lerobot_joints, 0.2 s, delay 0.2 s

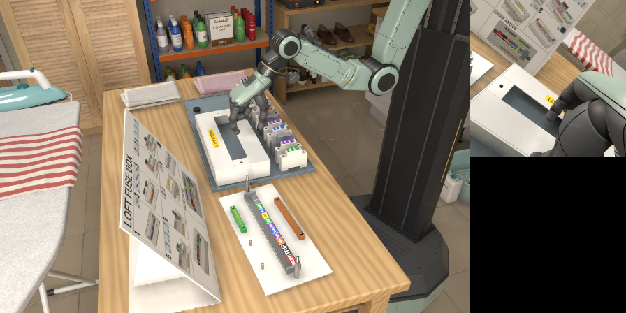R joints 22 9 114 0 -86 0, 578 -176 106, -1 1 -100, 93 -37 -1, 34, tips 19 19 148, 19 93 150, 8 52 90, -13 48 79. Torso joints 719. Base. Camera 1196 627 735, -46 -66 -59, -80 60 -5
{"j1.pos": 21.8, "j2.pos": 8.6, "j3.pos": 113.5, "j4.pos": 0.5, "j5.pos": -85.6, "j6.pos": 0.0, "grip.pos": 30, "thumb_x.pos": 19.5, "thumb_y.pos": 19.3, "thumb_z.pos": 148.4, "index_x.pos": 19.3, "index_y.pos": 93.1, "index_z.pos": 150.1, "middle_x.pos": 8.0, "middle_y.pos": 52.2, "middle_z.pos": 89.5, "ring_x.pos": -13.4, "ring_y.pos": 48.3, "ring_z.pos": 79.4, "t1.pos": 719.4, "forward.pos": 0.0, "left.pos": 0.0, "turn_left.pos": 0.0}

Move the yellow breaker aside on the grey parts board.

{"j1.pos": 35.1, "j2.pos": 6.1, "j3.pos": 117.6, "j4.pos": 7.4, "j5.pos": -89.7, "j6.pos": -10.9, "grip.pos": 30, "thumb_x.pos": 19.6, "thumb_y.pos": 19.4, "thumb_z.pos": 148.3, "index_x.pos": 19.2, "index_y.pos": 92.9, "index_z.pos": 150.1, "middle_x.pos": 7.8, "middle_y.pos": 52.4, "middle_z.pos": 88.9, "ring_x.pos": -13.4, "ring_y.pos": 48.3, "ring_z.pos": 79.5, "t1.pos": 719.4, "forward.pos": 0.0, "left.pos": 0.0, "turn_left.pos": 0.0}
